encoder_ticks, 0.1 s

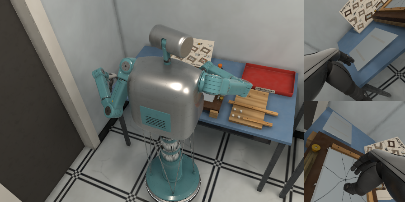R joints 53 31 -74 104 53 -55 4, 412 -27 151, 0 -1 -100, 43 90 -1, 37, tips 15 21 125, 21 73 125, 4 73 125. L joints -33 9 71 130 66 -89 -38, 151 490 195, 0 0 -100, -100 0 0, 96, tips 15 12 123, 21 -106 124, 4 -106 125. Torso joints 426. Base. Camera -904 -436 1401, 60 36 -72, 42 -90 -9
2648,2405,1205,3230,2656,1425,2090,37,15,21,125,21,73,125,4,73,125,1676,2146,2853,3529,2803,1035,1614,96,15,12,123,21,-106,124,4,-106,125,426,0,0,2048

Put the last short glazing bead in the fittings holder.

2690,2290,1185,3108,2725,1432,1979,37,15,21,125,21,73,125,4,72,125,1676,2146,2853,3528,2803,1036,1614,96,15,12,123,21,-106,124,4,-106,125,426,0,0,2048
